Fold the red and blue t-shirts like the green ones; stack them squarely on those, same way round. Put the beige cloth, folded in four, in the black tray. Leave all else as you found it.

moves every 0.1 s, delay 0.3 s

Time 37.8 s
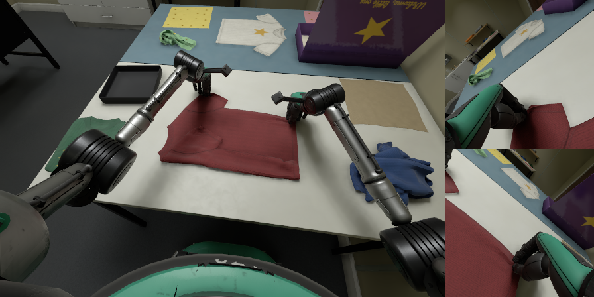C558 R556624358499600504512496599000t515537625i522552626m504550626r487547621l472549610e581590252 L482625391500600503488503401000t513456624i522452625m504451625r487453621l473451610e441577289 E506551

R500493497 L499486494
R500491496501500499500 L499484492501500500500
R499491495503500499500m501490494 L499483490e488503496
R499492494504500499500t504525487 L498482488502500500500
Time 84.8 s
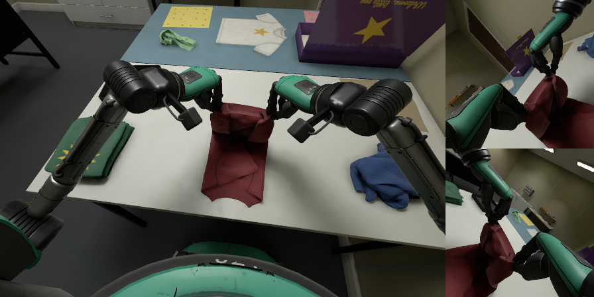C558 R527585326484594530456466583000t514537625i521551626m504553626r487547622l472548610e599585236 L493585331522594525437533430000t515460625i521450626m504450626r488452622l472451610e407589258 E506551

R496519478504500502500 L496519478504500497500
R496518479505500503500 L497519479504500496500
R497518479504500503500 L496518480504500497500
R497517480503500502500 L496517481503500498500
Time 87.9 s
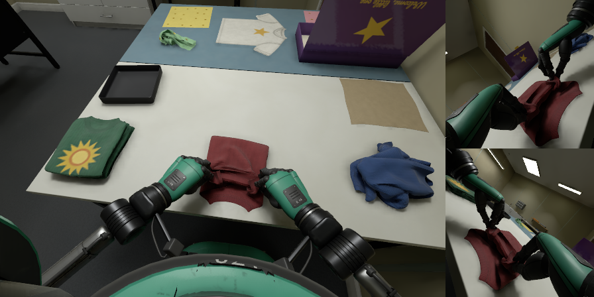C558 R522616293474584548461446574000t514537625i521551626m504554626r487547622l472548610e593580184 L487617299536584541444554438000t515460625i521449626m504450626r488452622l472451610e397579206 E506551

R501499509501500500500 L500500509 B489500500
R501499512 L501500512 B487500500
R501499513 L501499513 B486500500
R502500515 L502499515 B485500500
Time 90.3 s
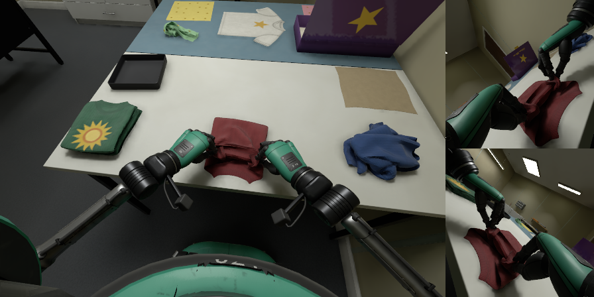C558 R524616314475585546460448575000t514537625i521551626m504554626r487547622l472549610e597587206 L490617319534585539443552437000t515460625i521449626m504450626r488452622l472451610e398587228 E506551

R498498504488500493500t501480500i500519499m500514500r502508498 L503498503489500509500t501521501i500484500m500486500r501494498
R498498504488500494500t500491500i500510499m500506500r501504498l501506499 L503499503489500509500t500509500i500492500r501496498l502494499
R498499504488500494500t500498500i500504499 L502499504490500508500t500502500l501496499
R499499503490500495500 L502499503492500507500i500499500r500496500
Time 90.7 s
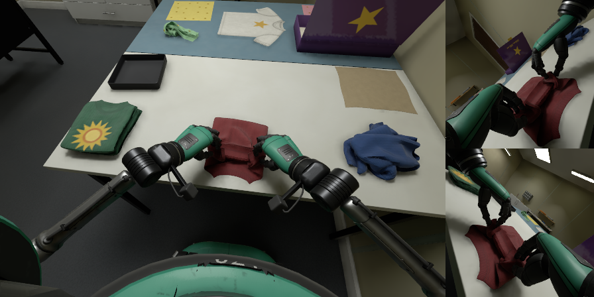C558 R524616314483593533456463582028t515525624i521567626m504568625r487569623l472571610e598588216 L490617320524593528438537431028t515475625i521432626m504432625r487430623l471429610e400589236 E506551

R499499503492500495500t500501500 L502499502493500506500
R499500501494500497500t500501500r500501500 L501501501495500505500
R499501500495500498500 L501502501496500503500
R499502500496500498500 L501502500497500503500
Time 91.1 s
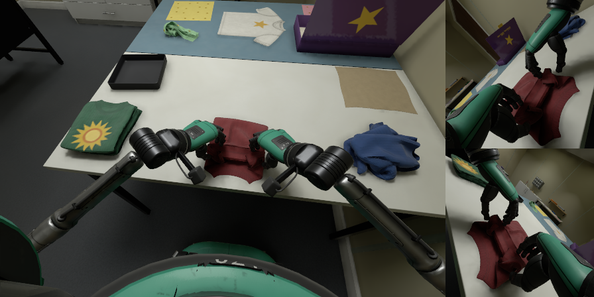C558 R523616315489598519454478586039t515519624i521574625m504573626r487573622l472575609e596589223 L491617321515597517435522427038t515480624i521427626m504427625r488427622l473425609e403590242 E506551

R499503500496500498500 L501502499497500503500
R499503500496500498500 L500503499497500503500
R499503499496500497500 L500504499496500503500
R499502498495500497500 L501503499496500504500
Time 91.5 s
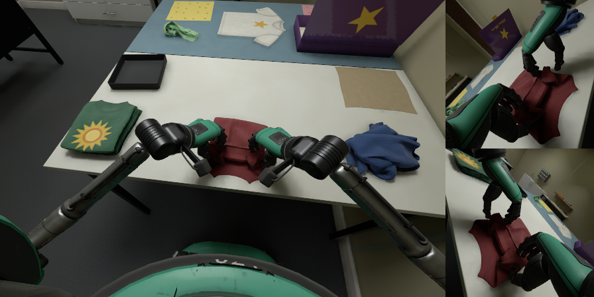C558 R523616315493599512453486587038t515520624i521573625m504573626r487574622l472576609e595590228 L491617321509599510434514426038t515480624i521427626m504427625r487426622l473424609e405591247 E506551

R499502498495500497500 L501502498495500504500
R499503498495500497500 L501502497495500504500
R498503496496500498500 L500503496496500503500
R498502492497500498500 L499503491497500503500
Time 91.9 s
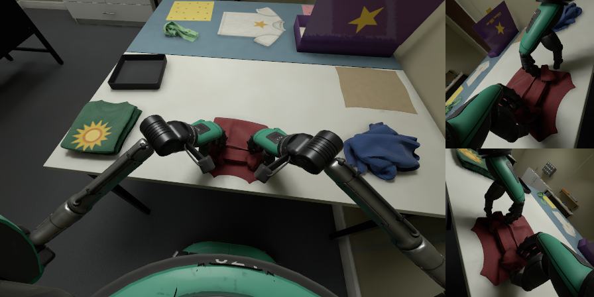C558 R523618315497600506453493588038t515520624i521573625m504573626r487574622l472576609e593590231 L491619320504600505433507426038t515480624i521427626m504427625r487426622l473424609e407591249 E506551

R497502486498500499500 L498503486
R497502480498500499500 L498503479499500501500
R496502475 L497503475499500501500
R496502473498500499500 L496502473
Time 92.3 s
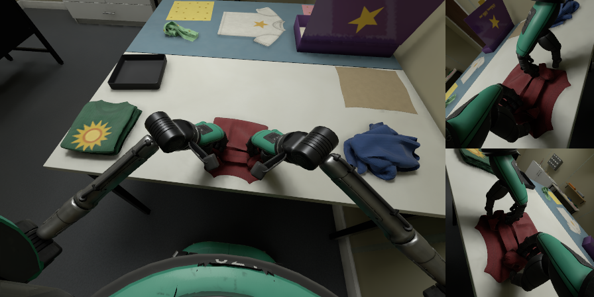C558 R522619313500600500453500588038t515520624i521573625m504573626r487574622l472576609e592591232 L491620318500600500433500426038t515480624i521427626m504427625r487426622l473424609e409592251 E506551

R496502473 L497502473498500501500
R497501477498500499500 L497502477498500502500
R498500481 L497501482
R500497489 L497496490499500501500
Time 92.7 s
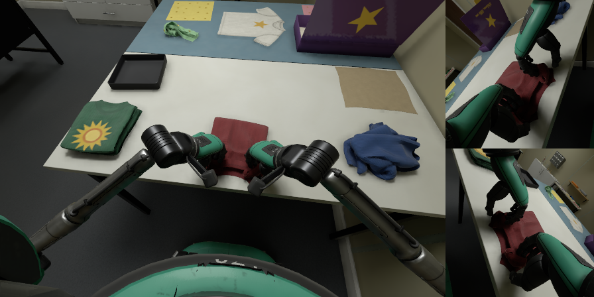C558 R521620304501600498453503588038t515520624i521573625m504573626r487574622l472576609e593591228 L489621309498600498433498425038t515480624i521427626m504427625r487426622l473424609e405591245 E506551

R502492495499500499500 L497491496
R506483499 L495482499
R508477500 L494476500
R510475499 L493473500
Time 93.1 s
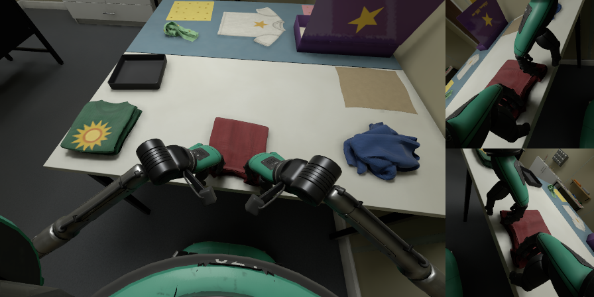C558 R520620296502600496453504588038t515520624i521573625m504573626r487574622l472576609e595590223 L488621301497600497434495425038t515480624i521427626m504427625r487426622l473424609e403590241 E506551

R511477499 L493475500
R510482500 L492481501
R509487502501500501500 L493486503500500500500
R509490504 L494489506501500499500
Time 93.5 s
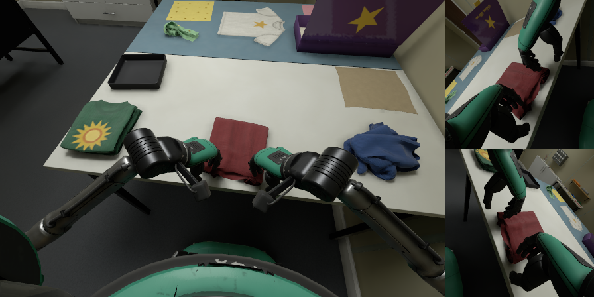C558 R523612295503600496453505588038t515520624i521573625m504573626r487574622l472576609e596589225 L486613301497600496433495425038t515480624i521427626m504427625r487426622l473424609e402589244 E506551

R509491507 L494491508
R509492510501500500500 L494492512
R509493513 L495493514501500500500
R509494515501500501500 L496493517501500499500
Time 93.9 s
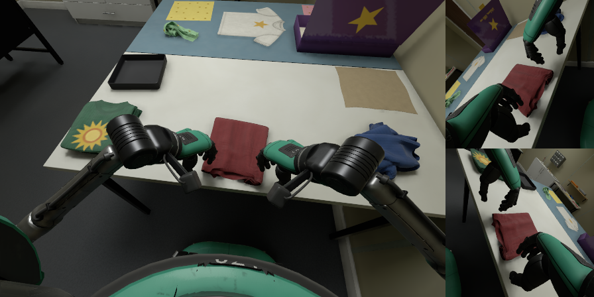C558 R527605296502600497453504588038t515520624i521573625m504573626r487574622l472576609e600586226 L483606302497600497434496425038t515480624i521427626m504427625r487426622l473424609e400587246 E506551

R509494516 L496494517501500499500
R509495516 L496494518
R508496517501500500500 L496495518501500499500
R508496517 L496496519
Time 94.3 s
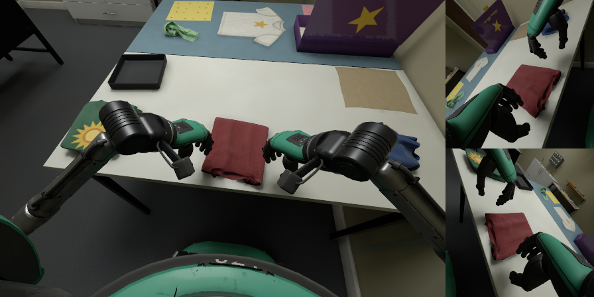C558 R531603302501600498453502588038t515520624i521573625m504573626r487574622l472576609e601585229 L481603308498600498433497425038t515480624i521427626m504427625r487426622l473424609e400587249 E506551

R508497517501500501500 L497497519
R507498517 L498498518501500500500
R507499516 L498499517
R506499514501500500500 L497499516501500499500
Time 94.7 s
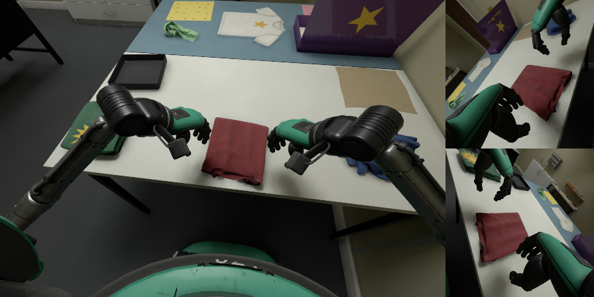C558 R534601307501600499453502588038t515520624i521573625m504573626r487574622l472576609e601585231 L479601315499600499433498425038t515480624i521427626m504427625r487426622l473424609e401586252 E506551

R505499513 L497499514
R503499508 L498499508
hold
hold
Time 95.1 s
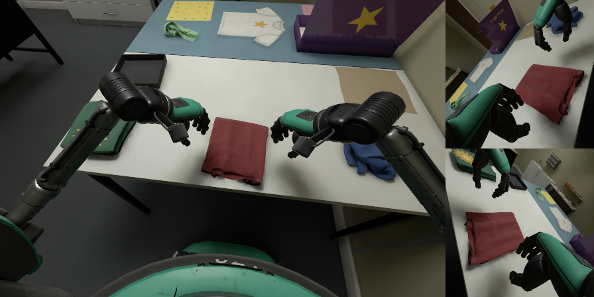C558 R537601314500600499453501588038t515520624i521573625m504573626r487574622l472576609e600584234 L479601322500600500433499425038t515480624i521427626m504427625r487426622l473424609e402586256 E506551

hold
R498500505t500498500i500502500m500502499r500502500l500502500 L503500505t500502500i500498500m500498500r500498500l500498500
R497500510500501500500 L507500510500501501500
R496501515m500502500 L509500515
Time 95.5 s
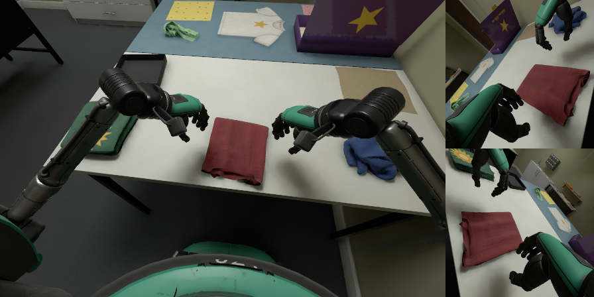C558 R538600316500600500453500588038t515520624i521573625m504573626r487574622l472576609e600584235 L478601324500600500433500425038t515480624i521427626m504427625r487426622l473424609e402586257 E506551

R496501516499501500500 L510501516
R496502517499501499500 L510502517499501500500
R496502518499502499500 L511502517
R496503519 L511503518499502501500
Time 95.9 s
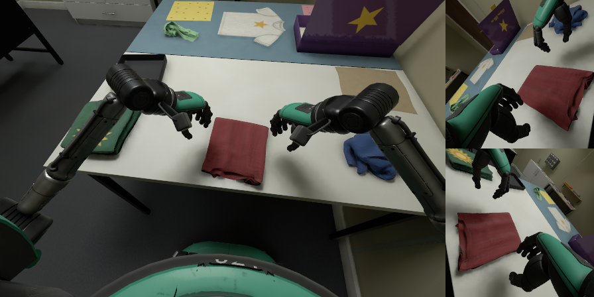C558 R537601319500600500453501588041t515519624i521575625m504575625r487576622l472577609e598585238 L480601328499600500433499426041t515481624i521425626m504425625r487425622l473423609e405586260 E506551

R495504519499502500500 L512504519
R495505520 L512505519499502501500
R495506519499502500500 L512506519
R495507519499502499500 L512507518500501501500
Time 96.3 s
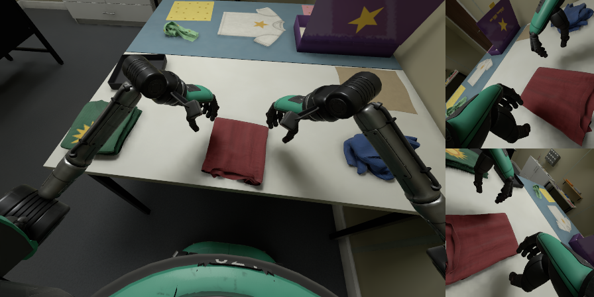C558 R535602327501600498455503589042t515519624i521575625m504576625r487576622l472577609e594585245 L485602335499600498432498427042t515481624i521425626m504425625r487424622l473423609e411586267 E506551

R495509518 L511508517500501501500
R495510517499501499500 L510508517499502501500
R495509516499502499500 L510509516
R495510515 L510510514499502501500
